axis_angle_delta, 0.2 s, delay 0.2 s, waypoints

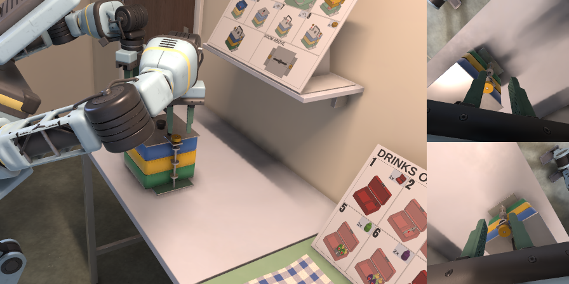R 527 -272 228, 1 0 -100, -91 41 -1, 36. L 527 23 229, 2 0 -100, 79 61 1, 36. Base. Camera 46 -1097 711, 51 72 -48, 84 -54 9

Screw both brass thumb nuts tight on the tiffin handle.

right position: -1.0 -2.0 0.6; rotation: -0.77 0.53 0.36 0.2
left position: -0.8 2.2 0.4; rotation: 0.53 0.75 -0.40 1.1
base: 0.1 0.0 0.0
